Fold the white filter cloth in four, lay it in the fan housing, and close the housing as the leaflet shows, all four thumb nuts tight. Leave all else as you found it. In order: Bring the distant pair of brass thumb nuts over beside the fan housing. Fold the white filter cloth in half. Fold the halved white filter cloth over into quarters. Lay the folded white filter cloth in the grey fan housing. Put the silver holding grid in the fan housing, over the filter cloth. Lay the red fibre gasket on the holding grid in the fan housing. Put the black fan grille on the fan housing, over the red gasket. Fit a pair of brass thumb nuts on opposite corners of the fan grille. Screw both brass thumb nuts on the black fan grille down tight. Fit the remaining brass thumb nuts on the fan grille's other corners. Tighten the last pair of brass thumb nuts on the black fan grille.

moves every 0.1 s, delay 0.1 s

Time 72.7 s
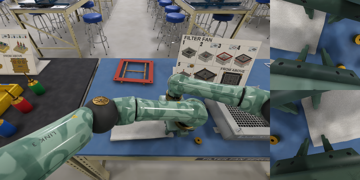C546 R543642336495600494400494493042e600570295 L546642313493599513600506508042e480573292 E500546

hold
hold
R499503500500500501494 L498504500499500501494
R497504500500500501488 L497504500500500502488
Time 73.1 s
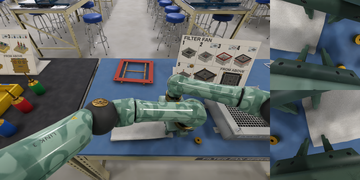C546 R543643336495600495400495493042e600570295 L546642314494599513600505507042e480573293 E500546

R495504500499500502500 L495504500
R493504499499500502492 L493504500500501502493
R492504499499499503500 L492504499499501503500
R493504499500499503493 L493504500499500503493
